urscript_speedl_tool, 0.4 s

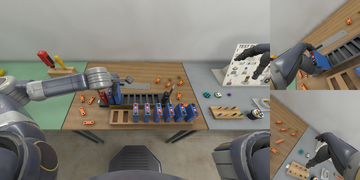R 495 308 345, 1 100 0, -1 0 100, 96, tips 15 -12 123, 21 106 124, 4 106 125, -13 107 122, -28 104 102. L -108 462 339, 0 100 -1, 1 -1 -100, 64, tips 14 -7 125, 24 -86 125, 6 -86 125, -10 -43 56, -22 -41 51. Base. Head 0 54. Camera 631, 0 81 58, 100 0 0

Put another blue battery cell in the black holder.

speedl(in_tool([0.000, -0.001, -0.001, 0.00, 0.00, 0.00]), a=5) # right
rq_move(0) # right
set_thumb([0.000, 0.000, 0.000]) # right
set_index([0.000, 0.000, 0.000]) # right
set_middle([0.000, 0.000, 0.000]) # right
set_ring([0.000, 0.000, 0.000]) # right
set_little([0.000, 0.000, 0.000]) # right
speedl(in_tool([0.001, -0.021, 0.023, 0.00, 0.00, 0.00]), a=5) # left
rq_move(124) # left
set_thumb([0.000, 0.000, 0.000]) # left
set_index([0.000, 0.000, 0.000]) # left
set_middle([0.000, 0.000, 0.000]) # left
set_ring([0.000, 0.000, 0.000]) # left
set_little([0.000, 0.000, 0.000]) # left
set_base([0.000, 0.000, 0.000])
set_head([0.00, 0.00])
